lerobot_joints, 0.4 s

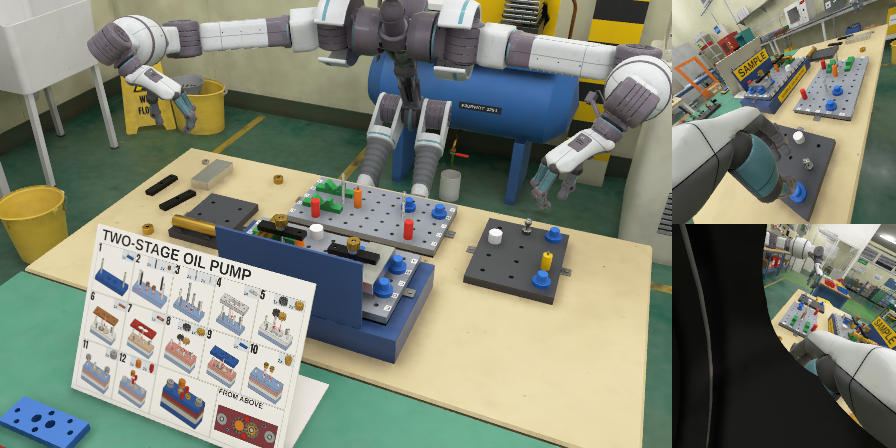R joints 115 69 -63 85 123 -100 -62, 671 -461 155, -15 0 -99, 4 100 0, 74, tips 22 11 154, 34 105 155, 9 105 155. L joints 129 82 -84 91 116 -72 -34, 691 535 135, -8 -8 -99, -73 69 0, 35, tips 22 -30 153, 33 -85 155, 9 -86 155. Torso joints 287. Base. Camera 2013 506 877, -78 -29 -55, -35 94 -1
{"right_j1.pos": 115.0, "right_j2.pos": 69.0, "right_j3.pos": -63.3, "right_j4.pos": 84.7, "right_j5.pos": 122.6, "right_j6.pos": -99.6, "right_j7.pos": -61.8, "right_grip.pos": 62, "right_thumb_x.pos": 21.7, "right_thumb_y.pos": 10.9, "right_thumb_z.pos": 153.5, "right_index_x.pos": 33.6, "right_index_y.pos": 105.1, "right_index_z.pos": 154.6, "right_middle_x.pos": 8.9, "right_middle_y.pos": 105.1, "right_middle_z.pos": 154.5, "left_j1.pos": 129.0, "left_j2.pos": 81.6, "left_j3.pos": -84.1, "left_j4.pos": 90.5, "left_j5.pos": 116.2, "left_j6.pos": -71.7, "left_j7.pos": -34.5, "left_grip.pos": 30, "left_thumb_x.pos": 21.6, "left_thumb_y.pos": -30.3, "left_thumb_z.pos": 153.2, "left_index_x.pos": 33.5, "left_index_y.pos": -85.3, "left_index_z.pos": 154.5, "left_middle_x.pos": 9.0, "left_middle_y.pos": -86.2, "left_middle_z.pos": 154.6, "t1.pos": 287.3, "forward.pos": 0.0, "left.pos": 0.0, "turn_left.pos": 0.0}

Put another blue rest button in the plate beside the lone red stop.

{"right_j1.pos": 115.0, "right_j2.pos": 69.0, "right_j3.pos": -63.3, "right_j4.pos": 84.7, "right_j5.pos": 122.5, "right_j6.pos": -99.6, "right_j7.pos": -61.7, "right_grip.pos": 62, "right_thumb_x.pos": 21.6, "right_thumb_y.pos": 10.4, "right_thumb_z.pos": 153.5, "right_index_x.pos": 33.6, "right_index_y.pos": 105.6, "right_index_z.pos": 154.6, "right_middle_x.pos": 8.8, "right_middle_y.pos": 105.3, "right_middle_z.pos": 154.5, "left_j1.pos": 126.2, "left_j2.pos": 84.5, "left_j3.pos": -84.7, "left_j4.pos": 93.8, "left_j5.pos": 111.1, "left_j6.pos": -65.0, "left_j7.pos": -34.5, "left_grip.pos": 30, "left_thumb_x.pos": 20.7, "left_thumb_y.pos": -30.5, "left_thumb_z.pos": 153.2, "left_index_x.pos": 33.5, "left_index_y.pos": -86.3, "left_index_z.pos": 154.5, "left_middle_x.pos": 9.0, "left_middle_y.pos": -86.1, "left_middle_z.pos": 154.7, "t1.pos": 287.3, "forward.pos": 0.0, "left.pos": 0.1, "turn_left.pos": 0.0}
